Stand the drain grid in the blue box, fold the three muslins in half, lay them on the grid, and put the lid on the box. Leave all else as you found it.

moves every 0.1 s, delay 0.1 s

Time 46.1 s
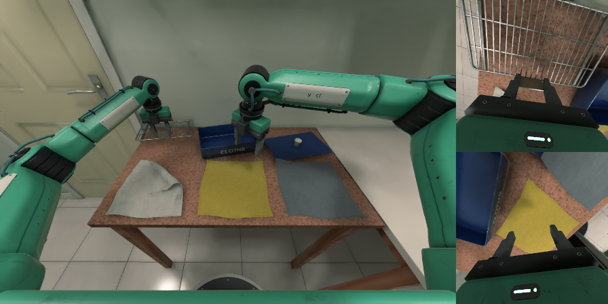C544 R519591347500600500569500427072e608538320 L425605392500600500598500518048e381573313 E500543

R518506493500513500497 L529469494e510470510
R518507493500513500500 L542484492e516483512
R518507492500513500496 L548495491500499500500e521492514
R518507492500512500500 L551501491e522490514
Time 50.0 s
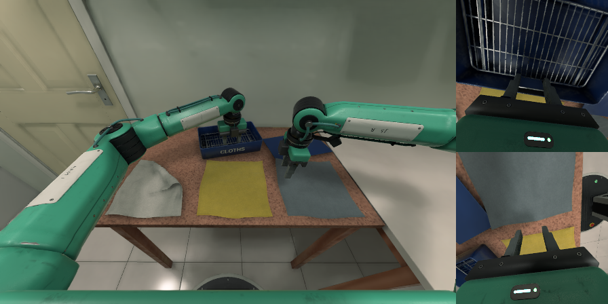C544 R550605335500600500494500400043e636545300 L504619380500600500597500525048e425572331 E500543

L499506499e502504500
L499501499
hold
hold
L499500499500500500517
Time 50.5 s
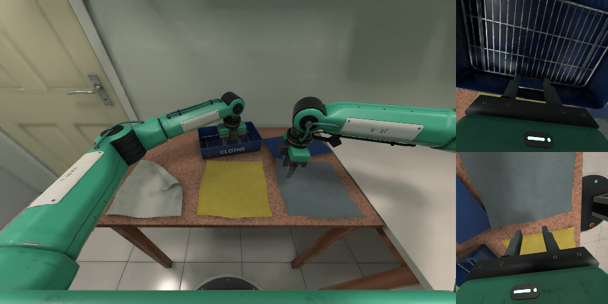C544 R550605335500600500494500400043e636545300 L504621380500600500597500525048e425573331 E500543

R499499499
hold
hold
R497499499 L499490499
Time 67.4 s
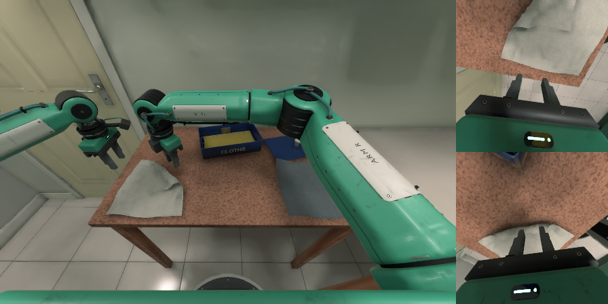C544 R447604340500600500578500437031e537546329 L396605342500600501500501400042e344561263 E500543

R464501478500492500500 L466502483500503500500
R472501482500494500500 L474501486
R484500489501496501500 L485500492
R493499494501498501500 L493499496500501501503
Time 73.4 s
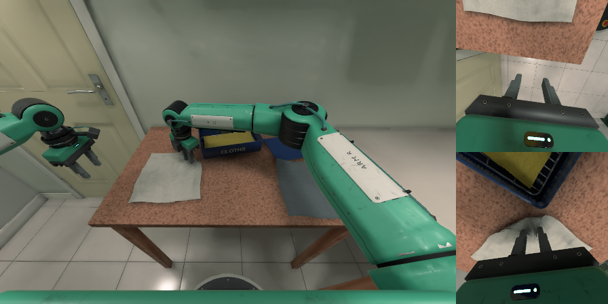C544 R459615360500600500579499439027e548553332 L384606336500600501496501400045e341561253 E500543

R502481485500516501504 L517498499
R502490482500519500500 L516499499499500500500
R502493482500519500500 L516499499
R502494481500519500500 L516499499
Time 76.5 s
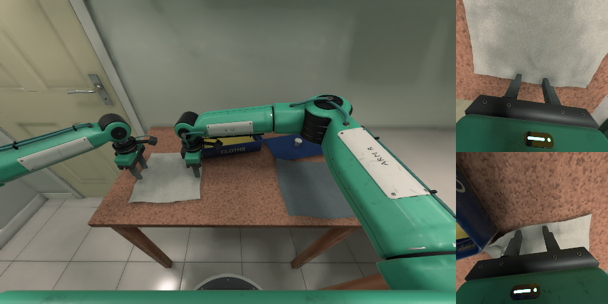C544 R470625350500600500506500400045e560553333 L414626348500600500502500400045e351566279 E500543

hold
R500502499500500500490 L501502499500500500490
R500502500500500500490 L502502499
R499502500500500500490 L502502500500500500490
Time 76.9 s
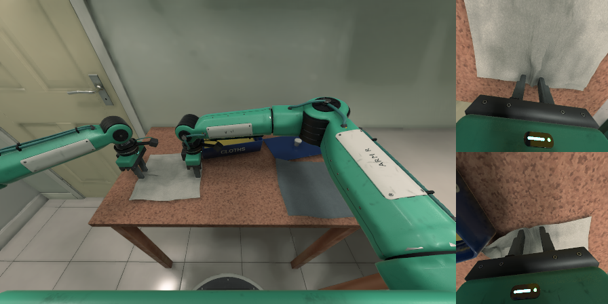C543 R470625350500600500506500400025e560554334 L413627348500600500503500400026e351567280 E500543

R499501500501500500490 L503501500500500500490
R499501500501500500490 L502501499500500500492
R500501500500500500492 L502501499500500500492
R500500500500500500493 L501500499
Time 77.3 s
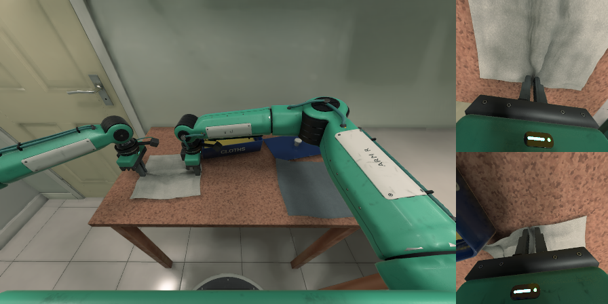C544 R469625350500600500506500400006e559553333 L414627348500600500503500400006e351567280 E500543

L501500499500500500495
R501499500500500501495 L501499499
hold
hold
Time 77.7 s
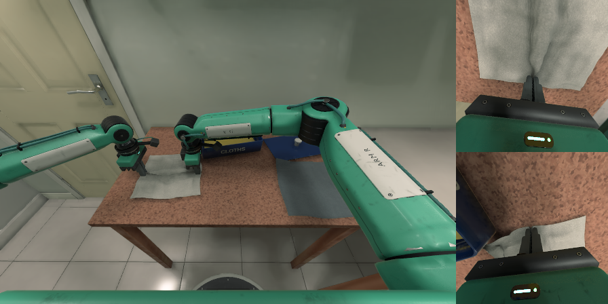C544 R469625350500600500506500400002e560553333 L414626348500600500503500400002e351567280 E500543

hold
R502483500501501500500 L502483500
R504466502501502500500 L504466501
R506453504 L507454502
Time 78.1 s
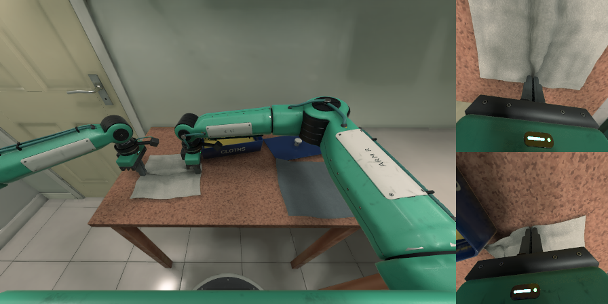C544 R470621350500600500505500400002e561550333 L415622348500600500503500400002e351565280 E500543

R508450505501500500500 L508450502501499500500e504484510
R510449508502498500500 L510448503502497500500e506482510
R512449511502497500500 L511449504502496501500e508483513
R514451514503496500500 L514451505503496501500e509483514
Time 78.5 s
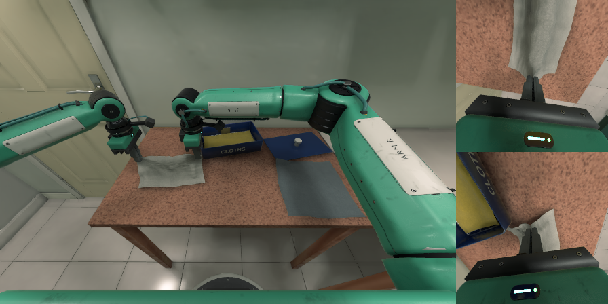C544 R473601353500600502506502400002e565539331 L418602350500600502506502400002e353558284 E500543

R516453516503496500500 L516453508504496501500
R521458521505496500500 L521458513504496501500
R526464526506496501500 L526464519505496500500
R532475532507496501500 L532474525507496501500
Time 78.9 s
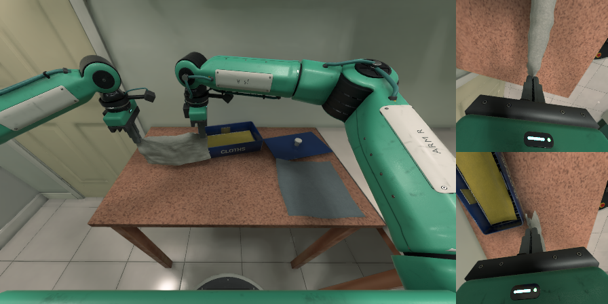C544 R480582362499600508512508401002e571531329 L425583355499600507512508401002e360551293 E500543

R535483535507497501500e523494496 L534483530508497501500
R537491537508498501500e524498496 L536491534508497501500
R537496537508498501500e524502497 L537496535508498501500
R537498537508498501500 L537498535509498502500
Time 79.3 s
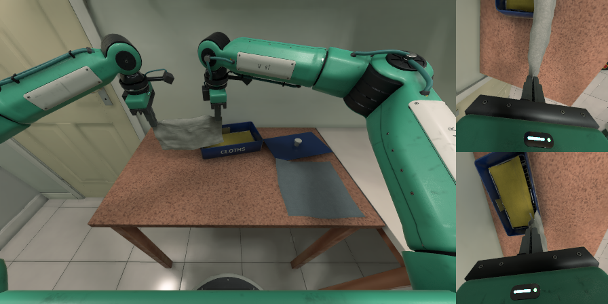C544 R494576377497598518516519403002e582529327 L439577369497598518516518403002e372547306 E500543

R537498538508498501500 L537497535509498502500
R537498538509498502500 L537498535509498501500
R538498537509497502500 L537498535509498501500e536494523
R538498537508497501500 L537498535509498501500
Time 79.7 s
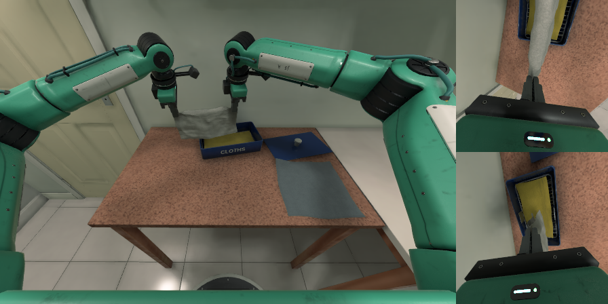C544 R509575393493595530518530406002e592532325 L454577384494596529518530406002e386545316 E500543

R536497536508498501500 L536497534508498501500
R531498531507499501500 L530498530507498501500
R525498524506499501500 L523499523506498501500
R515498515504499500500 L514499514505499501500
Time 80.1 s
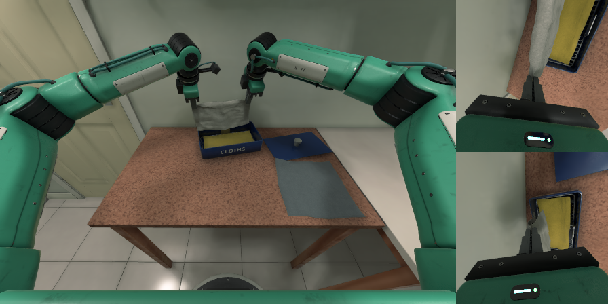C544 R523575408491592539520540411002e597535324 L468576397491592538520539410002e400543323 E500543

R507498506 L506498506
R501498501 L500498501
L499499499
R500499499
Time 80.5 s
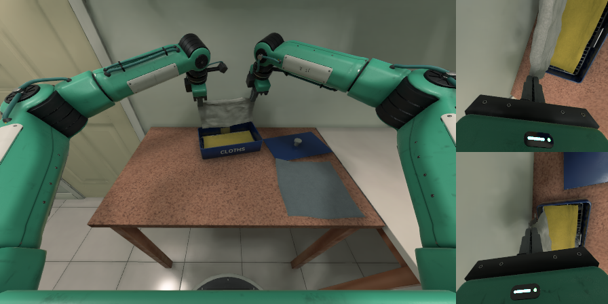C544 R526574411490591541521542412002e598536324 L471576400490591541520542412002e402543324 E500543

hold
L500499499
hold
hold
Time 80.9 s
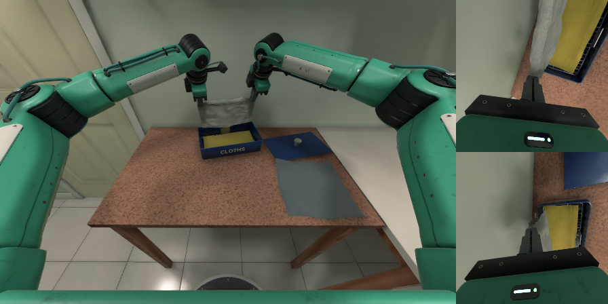C544 R526575411490591541521542412002e598536324 L471576401490591541520542412002e402543324 E500543

R499499498
R499499498501500500500
hold
hold
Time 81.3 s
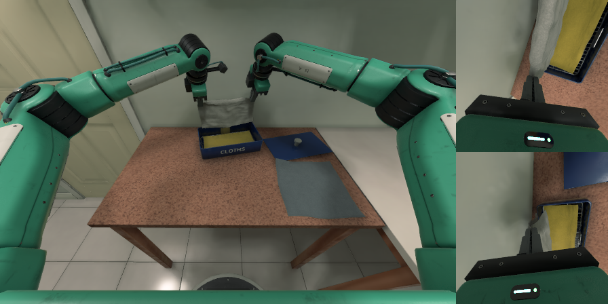C544 R526575411490591541521542412002e598536324 L471576401490591541520542412002e402543324 E500543

hold
hold
hold
hold
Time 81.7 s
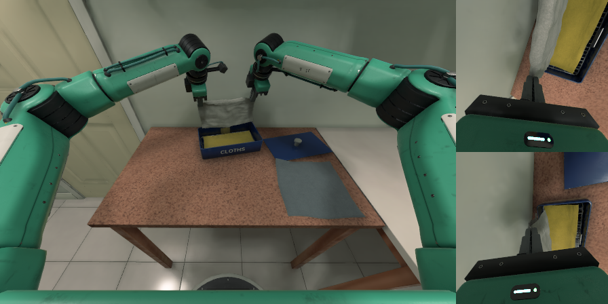C544 R526575411490591541521542412002e598536324 L471576401490591541520542412002e402543324 E500543

hold
hold
hold
hold
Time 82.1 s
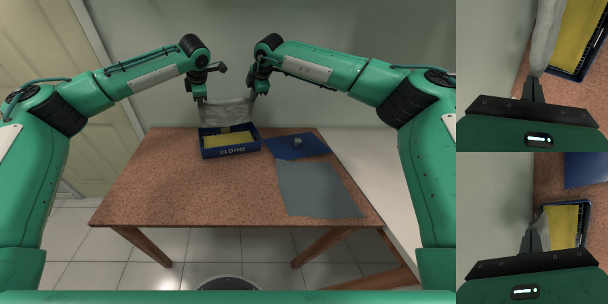C544 R526575411490591541521542412002e598536324 L471576401490591541520542412002e402543324 E500543

hold
hold
hold
R499512502 L499513501
R499526506 L498526504500499500500
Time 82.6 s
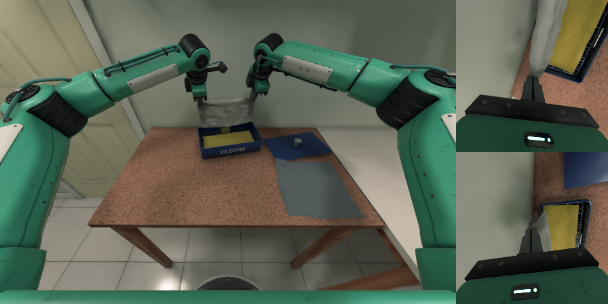C544 R526576412490590541521543412002e598537324 L471578401490591541520542412002e402544325 E500543

R498532511 L497532510
R498529512499500500500 L497529513e502513502
R499527506498500500500 L498528506499500499500
R501527497496500499500 L500526496496500498500
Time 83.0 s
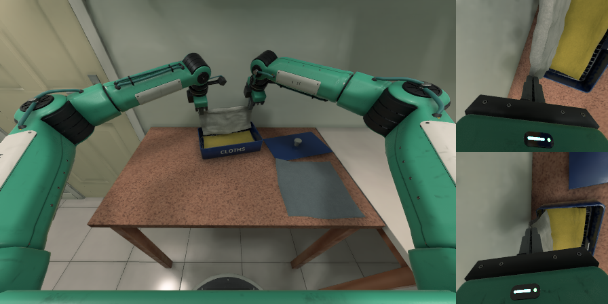C544 R525589416490591540521541411002e595543326 L470591405490591540521541411002e402550325 E500543

R503526485493500498500 L503526485493500498500
R505525476491500498500 L505525476491500498500
R507524472490500498500 L506524472490500498500
R507524472490500498500 L506523472489500498500
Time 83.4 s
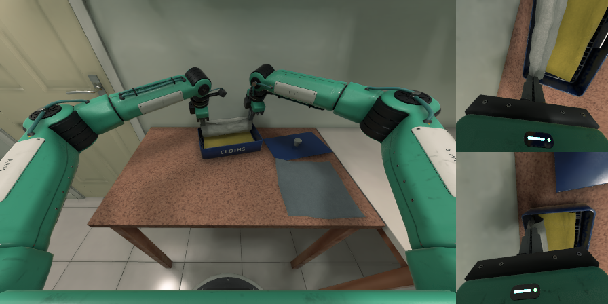C544 R527601408493596529522530407002e597547326 L472602397494596529522530407002e401556325 E500543

R506523473489500497500 L506523474489500498500
R505522475489500497500e499506501 L505523475489500498500e499512501
R505522476489500497500 L505522476489500497500
R506522476489500498500 L505521477489500497500
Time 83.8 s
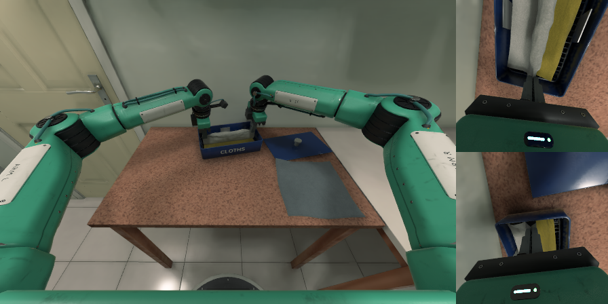C544 R529610397497599514523514404002e599550326 L474612386497599513523514404002e400562325 E500543

R505521477489500498500 L505520478489500498500
R505519480490500498513 L505519480490500498513
R503511487494500498500 L503511487
L501504494498500499500
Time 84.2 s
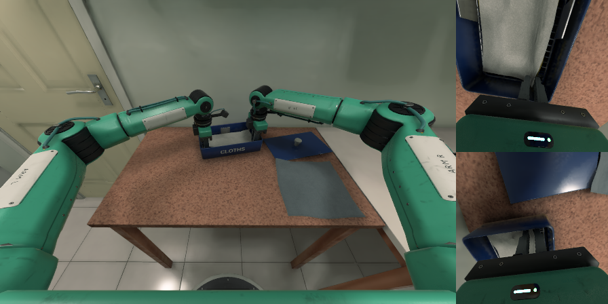C544 R531618390500600500523500403015e599553326 L476620379500600501523501403015e400567325 E500543

hold
hold
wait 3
L499499499
hold
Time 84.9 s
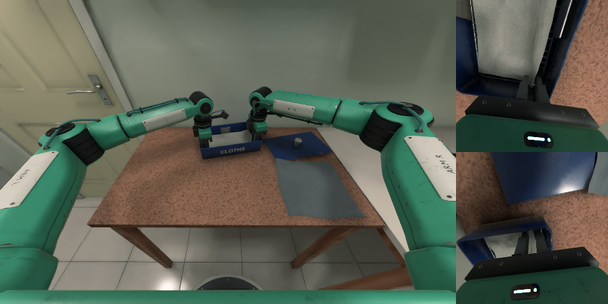C544 R531618390500600500523500403015e599553326 L476620379500600500523500403015e400567325 E500543

L499499499
hold
hold
R500484499 L500483499
R501467499 L500467499
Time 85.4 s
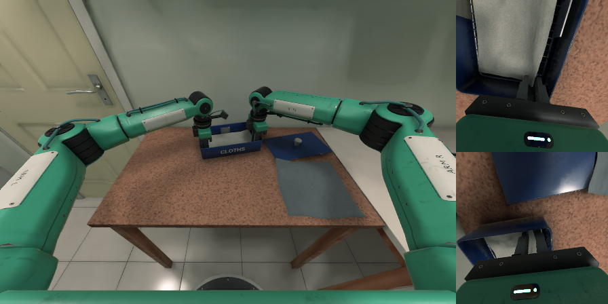C544 R531616390500600500523500403015e599552326 L476618378500600500523500403015e400566324 E500543

R503455497 L503455497e504478503
R507455493500501500504 L507456493500500500504e509477504
R520468485500502500500 L520468487500501500500e515485506
R534485476499504500503 L533486481500503501503e522495508
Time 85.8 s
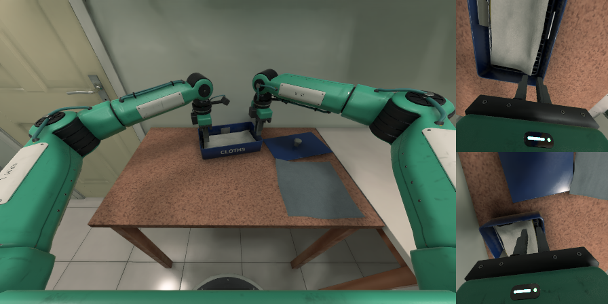C544 R535600387500600501522501402019e604545323 L480602376501600500523500403019e402558326 E500543

R542498471499505500500 L540498478500503501500e526500509
R543502470500504500503 L541501477500503500503e525501508
R541503470500504500500 L540502476500503500500e528500508
R540502470500505500504 L540503476500503500504
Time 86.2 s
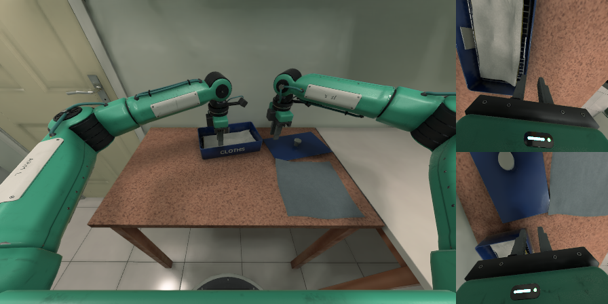C544 R552600375500600501515501401025e622545313 L497602367500600500519500402025e412558329 E500543

R541503470499505500500 L540503476500503500500
R541501471499504500503 L540503477500503499503
R541502471499504500500e532502467 L540503477500503499500
R541502471500505500503 L539503477500503500503
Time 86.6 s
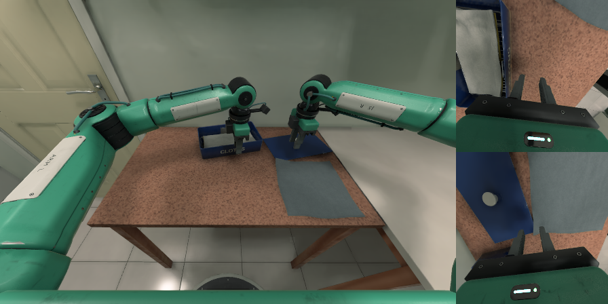C544 R570601363499600500509500400032e638546298 L514603358500600500514500401032e425558332 E500543

R540502470500505500500 L539502476500503500500
R541503470500504499503 L539503476500503500504
R541503470499504499500 L539503477e535498500
R540502470499505500504 L539503477500503499503
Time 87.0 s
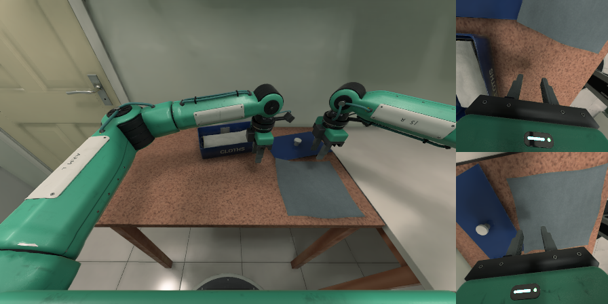C544 R588602351500600500502500400038e650549282 L531604348499600500510500401039e440558333 E500543

R540502470500505500500 L540502477500503499500
R539502471500504500500e517507460 L538502477500503500500
R534502475500504500500 L533502480500502500500
R526501481500503499500 L525501484500502499500
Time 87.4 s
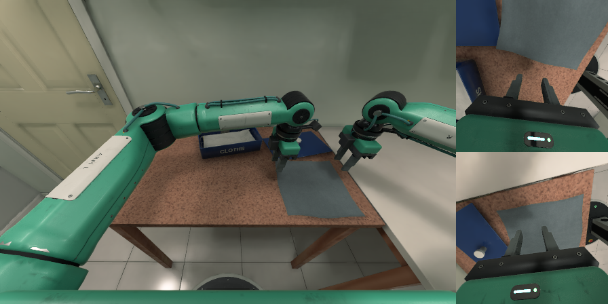C544 R604604340499600500495500400042e658553264 L547605340499600500506500400042e455558332 E500543

R516500488499502499500 L515501491
R507499494 L507500496
L502500498500500500500
hold
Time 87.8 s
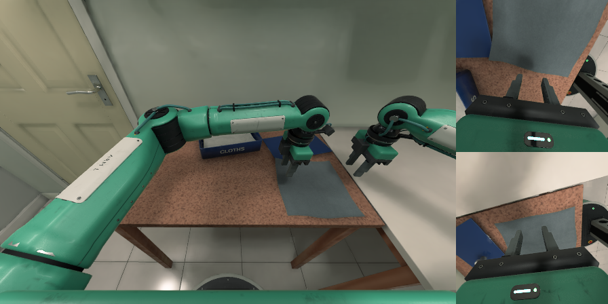C544 R609604337500600500494500400042e659555259 L552606337500600500505500400042e459558331 E500543

hold
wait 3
L498498499
R498498499 L497498499
L498499499
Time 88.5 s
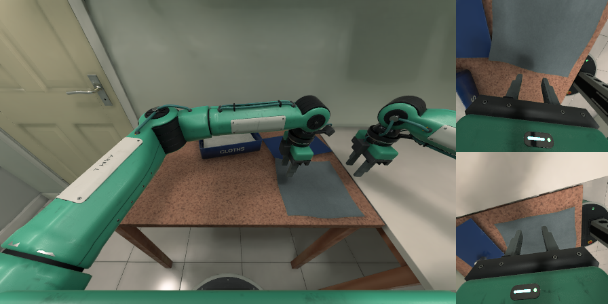C544 R609604337500600500494500400042e659555259 L551606337500600500505500400042e459558331 E500543

hold
hold
R498515498501500500500 L500514501500504500500
R496530497 L500529502500507500500
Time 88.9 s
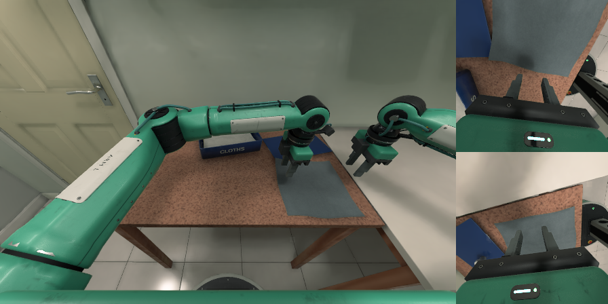C544 R608606337500600500494500400042e659555259 L552608338500600500503500400042e459559331 E500543

R496539497 L500538503500508500500
R497537497 L500536503500507500500
R497531497 L499531501
R498521498 L499522499500502499500e501511499
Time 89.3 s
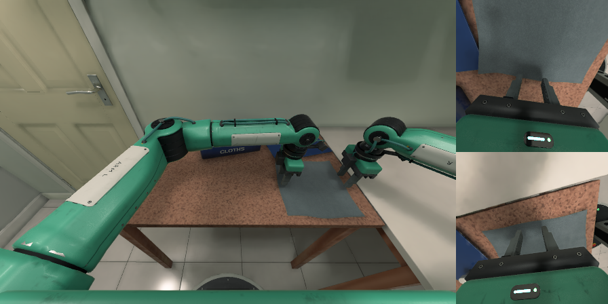C544 R607622336500600500494500400042e659558259 L552623339499600500494499400042e459568330 E500543

R499512499 L499513499
R499506499500500500493 L499506499501500500493
hold
R499502500500500500490 L500502499500500500490
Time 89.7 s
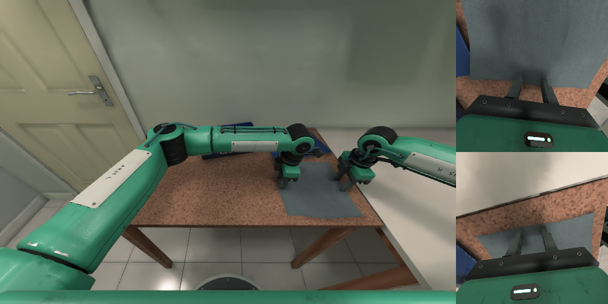C543 R607626336500600500494500400035e660559260 L552627339500600501493501400035e459570331 E500543

R498502500500500500490 L501502500499500500490
R498502500501500500490 L501502500500500500490
R498502500501500500490 L501502500500500500490
R498502500500500500490 L501501499500500500490
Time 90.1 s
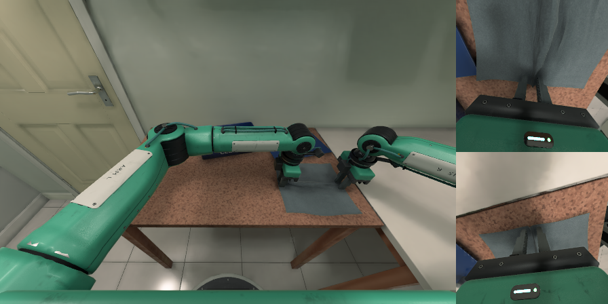C543 R607626336500600501494501400017e660559260 L552627339500600500493500400016e460570331 E500543

R498501500500500500492 L501501499500499500492
R498501500500500500494 L500500499500500500495
R499500500
hold
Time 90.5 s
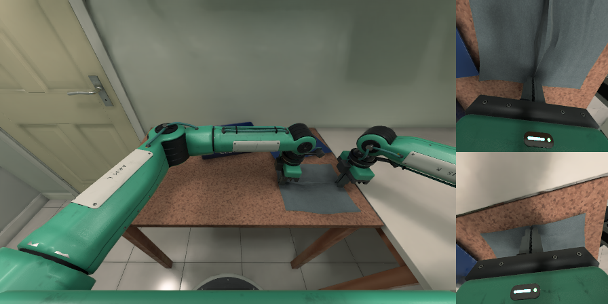C543 R607626336500600500494500400002e659559260 L553627339500600500493500400002e460570330 E500543

R499499500
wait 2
R497483501 L498483501500499499500
R495466503501499500500 L495466502
R491454506501498500500 L491453503501498500500
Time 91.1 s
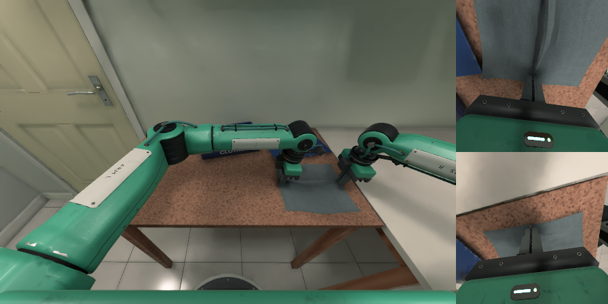C544 R606619336500600501494501400002e659558260 L552621339500600500494500400002e458567330 E500543

R489450508501497500500 L489450503502497500500
R487448512502496500500e494483516 L487449504502496500500e492470501
R486450515502495500500 L484451505502495500500e490469501
R484451517503494500500 L482452506503494500500
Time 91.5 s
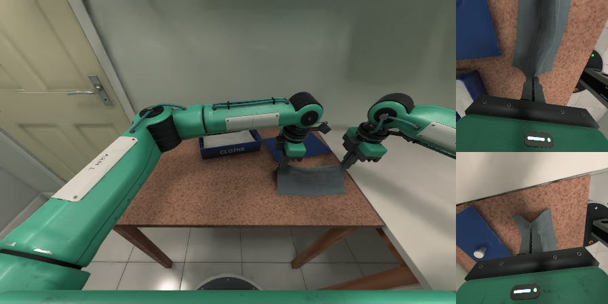C544 R601598342500600503500503400002e657551266 L547599342500600503499503400002e454554331 E500543

R481454519503494500500 L480454507503494500500
R476459523504495500500 L476459512504494501500
R471464527505495500500 L471465517504495501500e479478499
R466473531505495501500 L465474523505496501500e471471497
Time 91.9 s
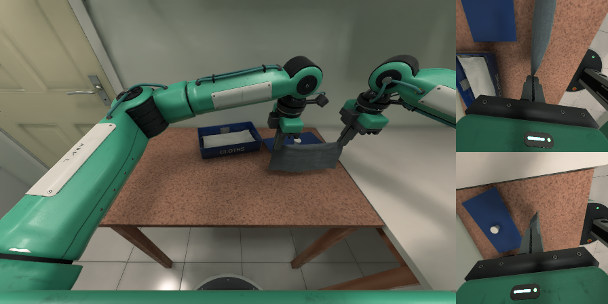C544 R591581351499600509508509401002e651544277 L537582347499600508508508401002e446544331 E500543

R463482534506496501500 L462482527506496501500e467474496
R461491535506497501500 L461489530506496501500
R460496535507497501500 L460495531506497501500
R460498535507497501500 L460498532506498501500
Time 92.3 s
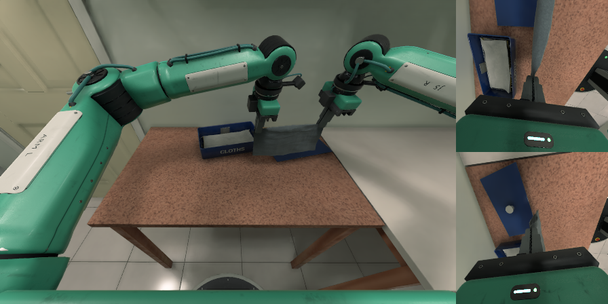C544 R576576366497599516513517402002e641539292 L521577359497599516513517402002e433537330 E500543

R460498536507498501500 L459499532506498501500
R460498535507498501500e469493531 L459498532506498501500e471500497
R460498535507498501500 L459498532507497501500e473500496
R460497536507498501500 L459497532507497501500e473500495
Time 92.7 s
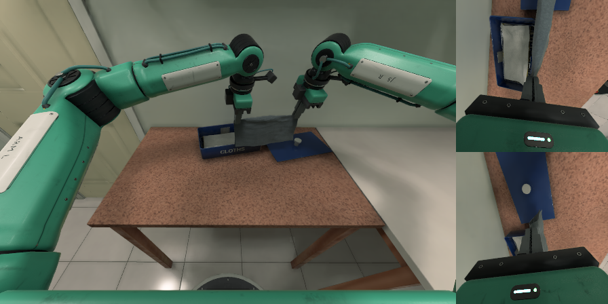C544 R559575381495597525516526405002e629536304 L504577373495597525516526405002e420537328 E500543

R460498536507498501500 L460498531506498501500e475502495
R460498536507497501500 L460498532506498501500e477503495
R460498535507497500500 L459498532507497501500e478504495
R460498535507498500500 L459498532507497501500e478504494
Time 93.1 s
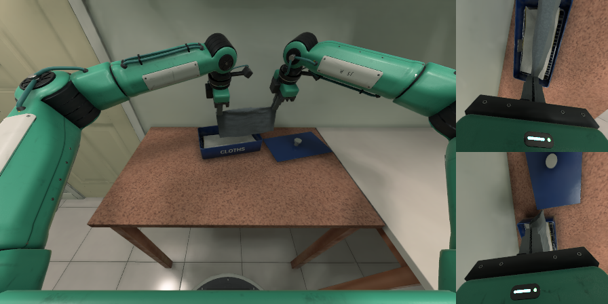C544 R542575397492594533519534408002e614535315 L487576387493594533518534408002e410538326 E500543

R461498535507498501500 L460497531506498501500e482503495
R467498530506498501500 L466498527505498501500e485503495
R475498523505499501500 L474498520504498501500
R486498514 L484498512503499501500
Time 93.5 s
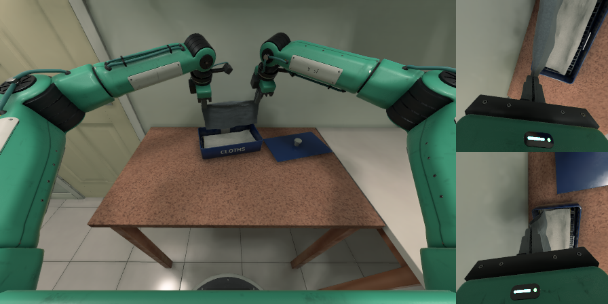C544 R528575409490591540521541411002e600536323 L473576399490591540521541411002e403539323 E500543

R494499507502500500500 L493498505
R499499502 L498499501501500500500
hold
hold
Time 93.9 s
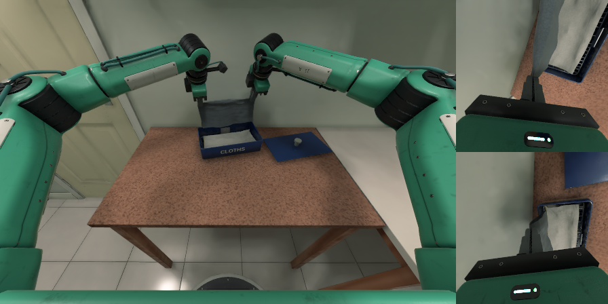C544 R526575412490590541521543412002e598536324 L471576401490591541521542412002e402539323 E500543

hold
hold
hold
hold
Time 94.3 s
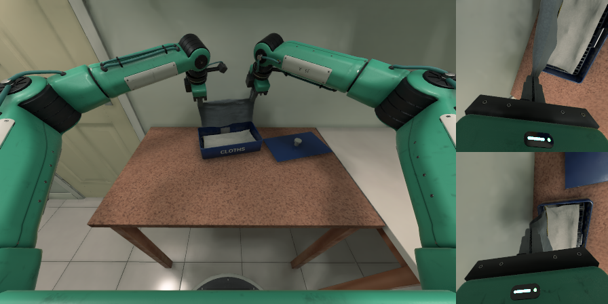C544 R526575412490590542521543412002e598536324 L471576401490591541521542412002e402539323 E500543

hold
hold
hold
hold
